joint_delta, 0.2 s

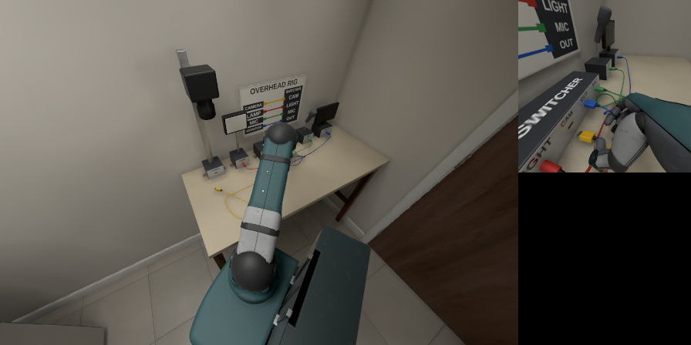R joints 74 54 89 -8 63, 294 -668 905, 62 -21 -75, -49 -85 -17, 15, tips 17 25 107, 17 68 108, 6 43 74. Torso joints 677. Base. Head -59 47. Camera -19 104 1629, 36 -59 -73, -86 -52 0

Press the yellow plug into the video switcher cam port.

R499500499502500501t500500500i500500500 B500500500
